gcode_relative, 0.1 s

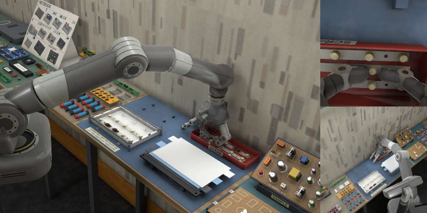R 767 99 10, 0 0 -100, -47 88 0, 15, tips 0 -20 158, 30 124 157, 0 18 160, -30 125 157. Base. Camera 222 -1080 899, 23 83 -50, 97 -25 3

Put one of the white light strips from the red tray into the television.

G91 G1 X0.0 Y0.0 Z0.0 A0.0 B0.0 C0.0 S6.4
